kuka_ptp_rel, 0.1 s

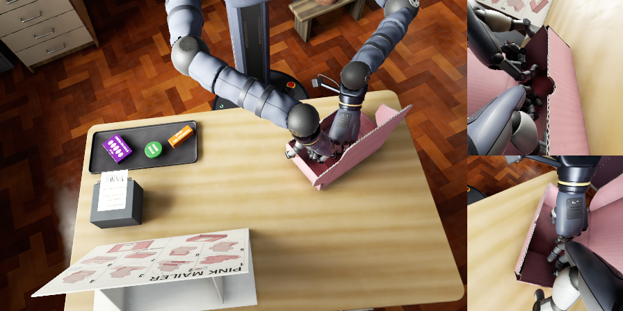R joints 83 12 -90 54 98 -76 -52, 616 -62 59, 1 -38 -93, -3 93 -38, 36, tips 15 12 112, 15 83 113, 6 43 75, -10 40 66, -21 39 60. L joints 51 27 -63 91 36 -61 8, 605 66 0, 20 17 -96, -70 71 -2, 29, tips 14 -16 107, 16 -78 108, 6 -43 75, -10 -40 66, -22 -39 59. Torso joints 704. Camera 1003 -280 943, -45 4 -89, 28 95 -10

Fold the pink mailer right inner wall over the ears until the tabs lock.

R: PTP_REL {A1 -0.14, A2 -0.93, A3 -0.48, A4 -1.30, A5 -0.64, A6 -0.42, A7 -2.21}
R: GRIP(18.6)
R: SET_thumb({thumb_x 0.3, thumb_y 1.0, thumb_z 0.2})
R: SET_index({index_x 0.4, index_y -1.0, index_z 0.2})
L: GRIP(31.5)
